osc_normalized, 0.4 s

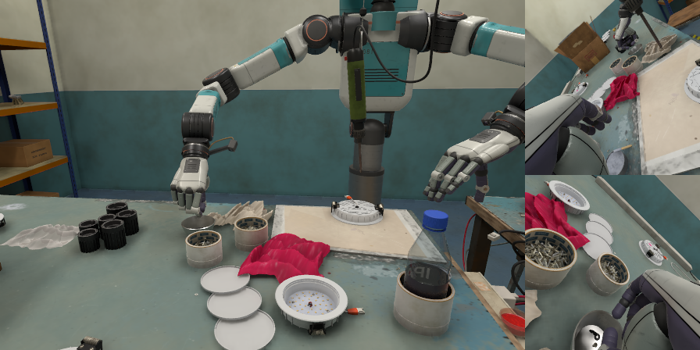R 499 -463 829, 0 -1 -100, 100 9 0, 1, tips 18 34 104, 18 62 104, 7 36 86, -9 31 78, -18 32 70. L 534 70 916, 4 -13 -99, -30 94 -14, 93, tips 15 10 122, 21 -103 119, 4 -105 123, -13 -106 119, -28 -102 98. Camera 1183 -224 1148, -95 -12 -30, -13 99 -1

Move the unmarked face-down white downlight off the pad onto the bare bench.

[-0.270, 0.360, 0.130, 0.004, 0.001, -0.001, 0.99, 0.000, 0.000, 0.000, 0.000, 0.000, 0.000, 0.000, 0.000, 0.000, 0.000, 0.000, 0.000, 0.000, 0.000, 0.000, 0.000, 0.000, 0.000, 0.000, 0.000, 0.000, -1.00, 0.000, 0.000, 0.000, 0.000, 0.000, 0.000, 0.000, 0.000, 0.000, 0.000, 0.000, 0.000, 0.000, 0.000, 0.000]
